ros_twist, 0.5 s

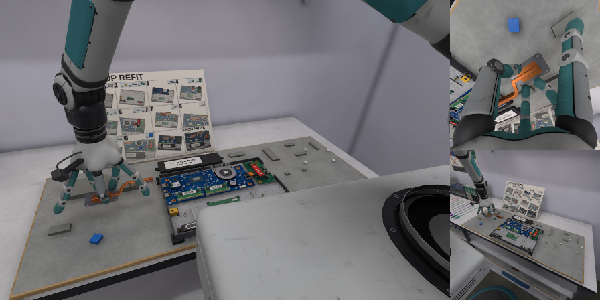R 521 367 84, 0 0 -100, 100 8 0, 34, tips 0 -24 146, 95 -30 143, 15 21 146, -14 21 146, -90 -29 145. Base. Camera -2 248 501, 81 -27 -52, -29 -96 5

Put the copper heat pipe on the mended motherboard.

twist: {linear: {x: 0.066, y: -0.232, z: 0.001}, angular: {x: -0.01, y: -0.01, z: 0.00}}
gripper: {position: 0.019}
thumb: {thumb_x: 0.000, thumb_y: 0.000, thumb_z: 0.000}
index: {index_x: 0.000, index_y: 0.000, index_z: 0.000}
middle: {middle_x: 0.000, middle_y: 0.000, middle_z: 0.000}
ring: {ring_x: 0.000, ring_y: 0.000, ring_z: 0.000}
little: {little_x: 0.000, little_y: 0.000, little_z: 0.000}
cmd_vel: {linear: {x: 0.000, y: 0.000}, angular: {z: 0.000}}
